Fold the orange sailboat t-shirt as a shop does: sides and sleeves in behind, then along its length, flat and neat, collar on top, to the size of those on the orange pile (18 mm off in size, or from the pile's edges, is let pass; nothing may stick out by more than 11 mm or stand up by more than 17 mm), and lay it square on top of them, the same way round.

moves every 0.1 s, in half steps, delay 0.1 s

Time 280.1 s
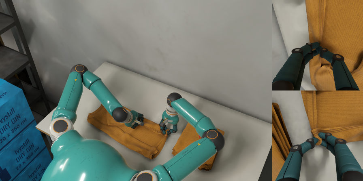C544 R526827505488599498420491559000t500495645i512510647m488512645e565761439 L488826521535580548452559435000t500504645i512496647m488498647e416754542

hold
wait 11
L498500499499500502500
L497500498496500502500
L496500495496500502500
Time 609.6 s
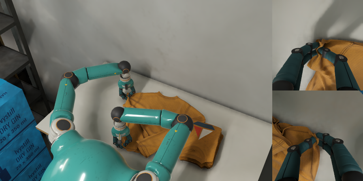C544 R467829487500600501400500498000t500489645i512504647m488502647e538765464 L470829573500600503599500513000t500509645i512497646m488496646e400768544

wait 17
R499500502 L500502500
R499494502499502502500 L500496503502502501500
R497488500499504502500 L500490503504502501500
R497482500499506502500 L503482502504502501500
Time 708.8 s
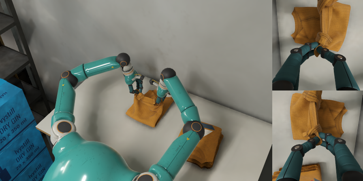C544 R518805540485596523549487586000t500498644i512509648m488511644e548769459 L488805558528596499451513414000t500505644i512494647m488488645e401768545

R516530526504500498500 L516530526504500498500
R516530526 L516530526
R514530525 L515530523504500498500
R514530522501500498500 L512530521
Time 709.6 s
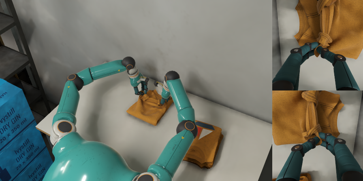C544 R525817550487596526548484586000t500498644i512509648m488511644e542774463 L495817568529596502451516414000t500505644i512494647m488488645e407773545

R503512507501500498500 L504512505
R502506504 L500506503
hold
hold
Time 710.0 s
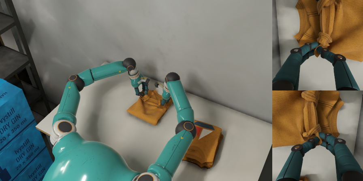C544 R525820552487596526548483586000t500498644i512509648m488511644e542775463 L495819569530595502451517415000t500505644i512494647m488488645e407774545

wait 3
R502500501 L502500501
R502502501 L502502501
R502504504499500502500 L502504504
R502504504 L502506504499498502500
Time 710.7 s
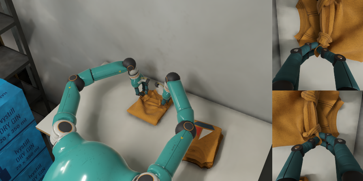C544 R526820552487596526548483586000t500498644i512509648m488511644e541775463 L495819569530595502451517415000t500505644i512494647m488488645e407774545

R502504504499500502500 L504506505
R502506504 L504506505499500502500
R504506505 L502506504499500502500
R505506503497502500500 L502506504
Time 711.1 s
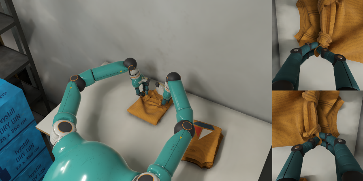C544 R526821553486596525549484586000t500498644i512509648m488511644e540775464 L496821570529596501451516414000t500505644i512494647m488488645e409775545

R505504503 L503506507499500502500
R502504504 L501506506
R502504504 L502504504
hold
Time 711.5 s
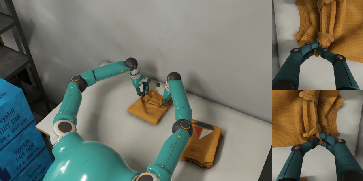C544 R527822553486596524549486586000t500498644i512509648m488511644e538775465 L496822571528596500451515414000t500505644i512494647m488488645e410775545

R502502501499500502500
hold
hold
hold
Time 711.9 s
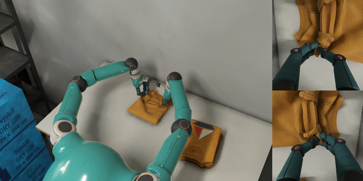C544 R527822554485596524549487586000t500498644i512509648m488511644e537775466 L497822571528596501451515414000t500505644i512494647m488488645e410775545

hold
Rt500524484i500475487m500484493 L502502501499500502500t500477485i500523487m500516492
R502500501t500509492i500488492m500494497 L500500503t500491494i500509494m500506497
R502498504t500487500i500507498m500508501 Lt500511500i500490498m500493500
Rt500476501i500516499m500515502 L500498503t500521502i500481500m500486502
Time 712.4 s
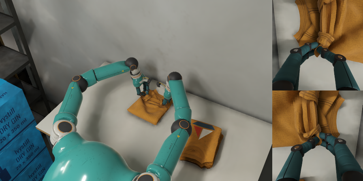C544 R527822554485596524549486586000t500497644i512509647m488511644e537775466 L497822571527596500451514414000t500506643i512493646m488487645e411775545

R500498503501498498500t500474502i500518500m500517502 L502498504t500523502i500479500m500485502
R502498504t500484502m500511502 L503498502t500515502i500487501m500491502
R502496504t500495500i500505500m500504500 L503498502t500505500m500497500
R499496504
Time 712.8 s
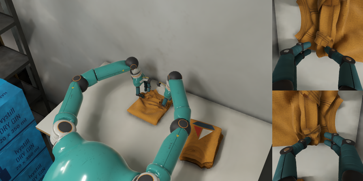C544 R528822555486596524549486586037t500472645i512526646m488526647e536775466 L497822572527596500451514414037t500528645i512474646m488474647e412775545

R500498503m500499500 L500498503t500499500
R500498503
hold
hold
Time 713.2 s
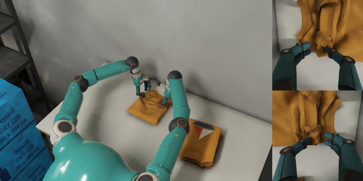C544 R528821555486596524549486586036t500473645i512526646m488526646e534774467 L497821572527596500451514414036t500527645i512474646m488474646e412775545

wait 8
Rt500504500i500496500m500495500 Lt500495500i500505500m500504500
R500502500 L500500500500500497500
R499502502503500500500t500504500i500496500m500495500 L503502500501500496500t500495500i500505500m500504500
R497502500506500499500t500499500i500500501m500499500 L503502500503500495500i500502500
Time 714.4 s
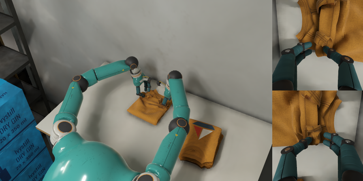C544 R527821555486596525549485586028t500477645i512523646m488521646e535774467 L497821572529596500451515414027t500522645i512478646m488478646e411775545

R497502500507500500500t500506499i500495499m500495499 L503502500503500495500t500490497i500507498m500508498
R496502502507500500500t500502500i500497500m500499500 L503500500505500493500t500497500i500502500m500502500e484496501
R498502503507500500500t500506499i500494499m500495499e519502491 L503500500505502493500t500492498i500506499m500506499
R498500503507500500500t500499500i500501500m500501500 L502500501502502494500t500505501i500498501m500498501
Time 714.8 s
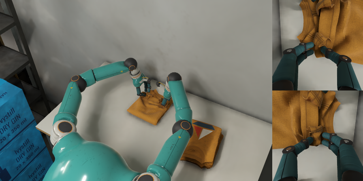C544 R527822556486595529549481585023t500480645i512520646m488519646e538776465 L498822572532595503452519414018t500517644i512482646m488482646e409775545

R499498504507498500500t500499501i500501501 L505500503502500494500t500505501
R501502506506498499500m500502501 L507500505505500493500
R503500510506500499500 L507500507505502493500
R504500512507500500500 L507500510503502495500
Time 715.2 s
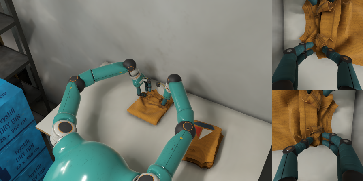C544 R527822557486593534548476585024t500479645i512521647m488520646e541776464 L499821573537593505452524415023t500520645i512480646m488481646e408776545

R505500513506498502500 L509500511503500495500
R507500515506498502500 L509500511502500494500
R507498515507500500500 L509500511502500494500
R507500515507500497500 L509500511505500493500
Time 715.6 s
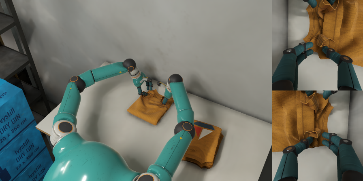C544 R528821561485591539547472584024t500479646i512520647m488520647e540777464 L501821576541591507453527416023t500521645i512480646m488480646e408777545

R508500513507500497500 L509500511505500496500
R508502513506500499500 L508500513505500496500
R510502514504500498500 L510500514505500496500
R507502515505500496500 L508502513506500499500
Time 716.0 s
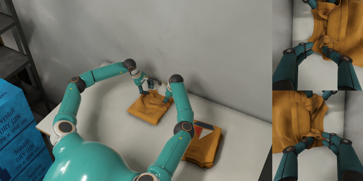C544 R530822564487590542547468582024t500479646i512520647m488520647e539777465 L504821579544589510454532417023t500521645i512480646m488480646e408777545

R507500515505500496500 L508502513506500499500
R510502514505500496500 L510502514505500496500
R510500514507500497500 L510502514505500496500
R508502513 L508502513505500496500
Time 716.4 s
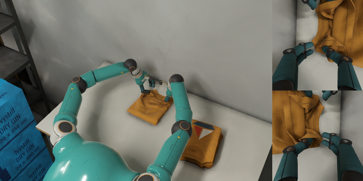C544 R532822566489588545546464581024t500479646i512520647m488520647e537777466 L505822582545588513455536418023t500521645i512480646m488480646e410778545

R508502513504500498500 L508502513504500498500
R507500515505500496500 L510502514504500498500
R510500514505500496500 L510500514504500498500
R512502514504500498500 L510500514504500498500
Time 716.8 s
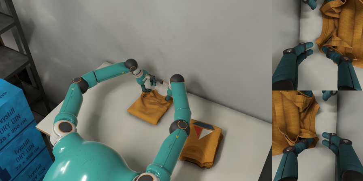C544 R534822570491587549545460580024t500479646i512520647m488520647e535777467 L508822585547587516455539420023t500521645i512480646m488480646e412779545

R511502513504500498500 L507500515504500498500
R506500512504500498500 L506500512505500496500
R506500512504500498500 L506500509505500496500
R506500509504500498500 L504500508504500498500
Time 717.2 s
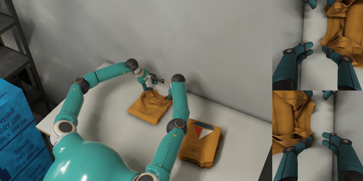C544 R536822572492586551544458579024t500479646i512520647m488520647e532777468 L509822587549585519456543421023t500521645i512480646m488480646e413779545

R504496505504500498500 L504498508503500500500
R505492503 L504492505503500500500
R505488503503500500500 L502486504503500500500
R502484504504500498500 L499482504504500498500
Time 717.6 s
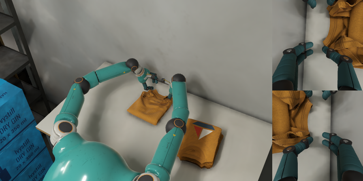C544 R537821573492585553544456578024t500479646i512520647m488520647e531777469 L510821589549585521456545422023t500521645i512480646m488480646e413779545

R503482502 L500482503
R502482501 L502482501
R500486500 L502486501501500498500
R500492500501500498500 L500490500
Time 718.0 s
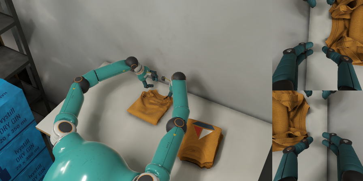C544 R537817574493584554544454577024t500479646i512520647m488520647e532775468 L510817589550584522457546423023t500521645i512480646m488480646e413777545

R500496500
hold
hold
R502498494499500502500 L498498499499500502500
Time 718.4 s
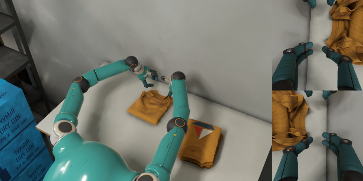C544 R537816574494584554543453577024t500479646i512520647m488520647e532775468 L510816589551583522457547423023t500521645i512480646m488480646e413777545

R504494488 L497496493
R505492479498500503500 L498492486499498504500
R505490472497500505500 L496492482498498506500
R504486466495500504500 L496490478498498506500
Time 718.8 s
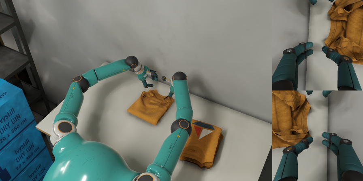C544 R538815570492584553544455578024t500479646i512520647m488520647e539775465 L509815587548585522456545422023t500521645i512480646m488480646e413775545

R502486460495500504500e548494470 L496492475497498508500
R501486454494500505500 L495494472497498508500
R501488450493498507500 L496498468497498508500
R499488450491498506500 L497498463497498508500
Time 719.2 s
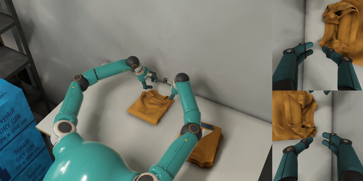C544 R538812561490586550546459579024t500479646i512520647m488520647e547774460 L508814582543588521455541421023t500521645i512480646m488480646e413774545

R494488449491500506500 L497500459499498509500
R491488447489500505500 L498502454499498509500
R491490447488500504500 L499504453500498507500
R489490446488500504500 L500506456500498507500
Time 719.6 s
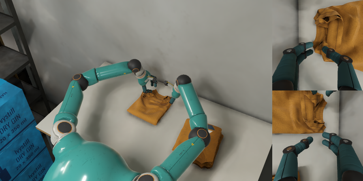C544 R537810550486589544547467582024t500479646i512520647m488520647e555774453 L507814572538590521454538420023t500521645i512480646m488480646e413772545

R486490444488500504500e526488470 L499506460499498509500
R483492444488502504500 L499506463497498508500
R482492446488502504500 L498506469498498506500
R480494449488500504500 L496512475499498504500
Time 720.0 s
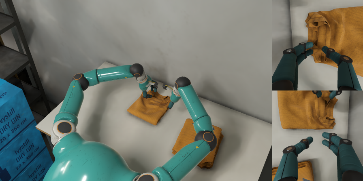C544 R533808536484592535549476584024t500479646i512520647m488520647e561772446 L507815563532592521453534418023t500521645i512480646m488480646e414772544

R477496452488500504500 L496516478499498504500
R474500457488500504500 L497518480
R472500463489500502500 L497518483500500503500
R467502467490500500500 L498518489500500503500
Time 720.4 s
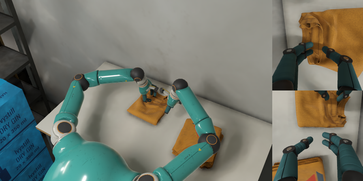C544 R528807526483595527549484586024t500479646i512520647m488520647e563772443 L506819559529593521453533418023t500521645i512480646m488480646e414773545

R465504470492500501500 L499516494500500503500
R464506475492500501500 L501514498
R465506477492500501500 L503512502
R468506482493500500500 L504512505
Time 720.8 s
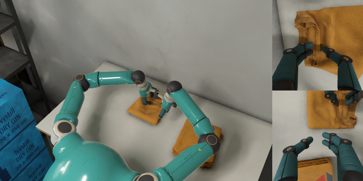C544 R521808521482596522549489586024t500479646i512520647m488520647e563772443 L506822558528594522453533418023t500521645i512480646m488480646e415774544

R472506488494500501500 L504510505
R479506492494500501500 L505506506
R485504494e497494505 L506502509
L507500515e508494499
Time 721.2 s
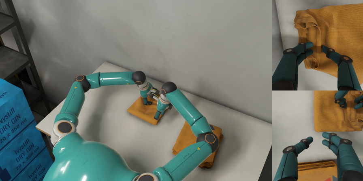C544 R515809518482597518550493587024t500479646i512520647m488520647e562772445 L507824559528594521453533418023t500521645i512480646m488480646e415775544

R498500499 L509500519
L511498520
L510504517
L512500518
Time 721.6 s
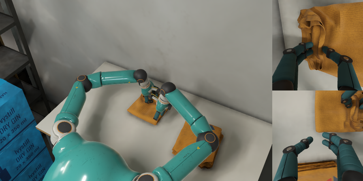C544 R515810518482597518550493587024t500479646i512520647m488520647e562771445 L509824563528594521453533418024t500521645i512480646m488480646e417774544

L512498518
L512496521
L512496521
L513496519501500498500
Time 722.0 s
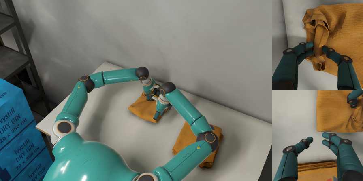C544 R515810518482597518550493587024t500479646i512520647m488520647e562771445 L511823567528594521453533418024t500521645i512480646m488480646e421774543

L513496519
L513498519503500500500
L513500519
L511502520503500500500
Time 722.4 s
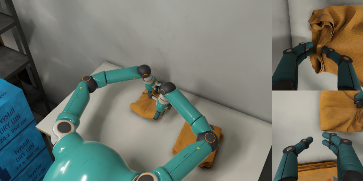C544 R515810518482597518550493587024t500479646i512520647m488520647e562771445 L514823572529593522453534418024t500521645i512480646m488480646e424774543

L511502520
L512502518504500498500
L512502518
L512504518
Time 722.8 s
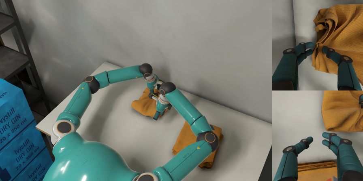C544 R515810518482597518550493587024t500479646i512520647m488520647e562771445 L517823576529592524454536419024t500521645i512480646m488480646e428775542

L512502518501500498500
L510502517504500498500
L511500515504500498500
L510502514504500498500
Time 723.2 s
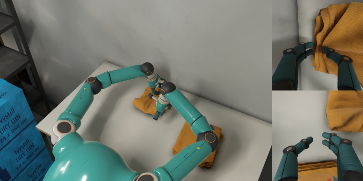C544 R515810518482597518550493587024t500479646i512520647m488520647e562771445 L520824580530592526454538420024t500521645i512480646m488480646e431775541

L510500514
L506502512504500498500
L506500509
L503498507
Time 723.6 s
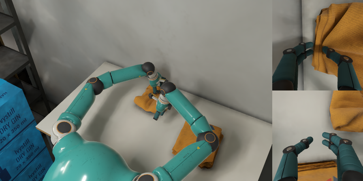C544 R515810518482597518550493587024t500479646i512520647m488520647e562771445 L521824582532591528454540421024t500521645i512480646m488480646e432776540

L502492504t500500501
L500488500
L499484502
L498480503
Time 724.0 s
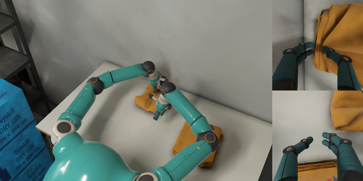C544 R515810518482597518550493587024t500479646i512520647m488520647e562771445 L521821583532591528454540421024t500522646i512480646m488480646e433774540

L499480502t500499499
L499484502
L499488502t500500499
hold
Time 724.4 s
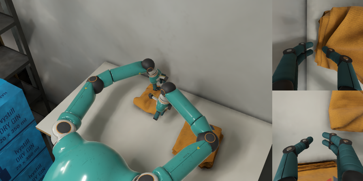C544 R515810518482597518550493587024t500479646i512520647m488520647e562771445 L521818584532591528454540421023t500521646i512480646m488480646e433773540

L500498500
hold
hold
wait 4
R499498502498498499500t500499500i500501500m500501500 L501498498500496500500t500502500i500498500m500497500
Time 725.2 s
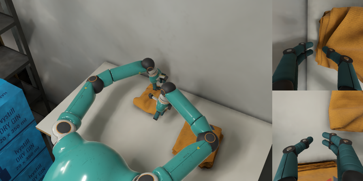C544 R515810518482597518550493587024t500479646i512520647m488520647e562771445 L521817584532591528454540421024t500521645i512480646m488480646e433773540

R497498505500494497500t500490500i500509500m500510500 L500496497498494499500t500510500i500489500m500489500
R494498508499490494500t500482500i500517500m500518500 L500496497497492498500t500518500i500481500m500481500
R493498510499488494500t500476500i500524500m500524500 L498496496497488498500t500524500i500475500m500476500
R492496511499486492500t500474500i500527500m500527500 L499494494497486498500t500526500i500473500m500473500
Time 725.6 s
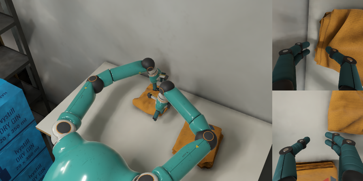C544 R514809520484597516544492590056t500463646i512535647m488535647e560770448 L521817583531591528460539417058t500538646i512463647m488463647e433772540

R491496513500484490500t500480499i500521499m500521499 L499490494494484498500t500520500i500480500m500480500
R490494517498480489500t500488499m500513499 L499490494492480497500t500511500
R489496519498478489500 L499490494492478497500
R489496519498478489500t500498500 L499492494492478497500
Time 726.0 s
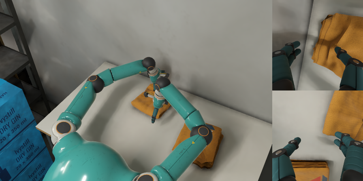C544 R512808523489598513532491594094t500444645i512555647m488555647e556768451 L521815582529592528471536411095t500557646i512444647m488444647e434771540

R490496517498478489500 L499492494492478497500
R489496519499476487500 L499492494492478497500
R489498519499476487500 L499492494492476497500
R491500520499476487500 L499496494492476497500
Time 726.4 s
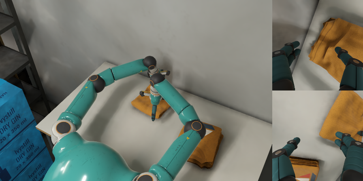C544 R509807527496599510511490599097t500442645i512556647m488556647e548765458 L520813580526593527490531405096t500557646i512444647m488444647e435770539

R491498520496478488500 L501496496492478497500
R491498520496478488500 L501496498492478497500
R491500520499476487500 L501496498492478497500
R492500519499476487500 L501498496492478497500
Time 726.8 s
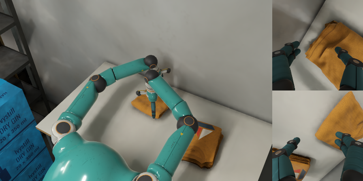C544 R508807531503600508496492600097t500442645i512556647m488556647e542764462 L520812580524594526505526403096t500557646i512444647m488444647e437769538

R492500519498478489500 L501498498492478497500
R492500519498478489500 L500500500495478497500
R492502519499478487500 L501500498496480495500
R493500520504478488500 L501502498496480495500
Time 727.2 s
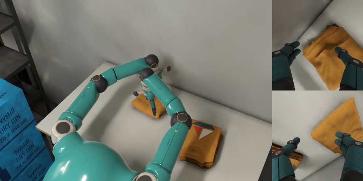C544 R506807535511599508476495597097t500442645i512556647m488556647e534762466 L521812579522594525523520405096t500557646i512444647m488444647e439769537

R493500520507478490500 L503502500498480496500
R494502518507480490500 L503502500498480496500
R493504520507480490500 L503502500496480495500
R493506520507480490500 L502504501496480495500
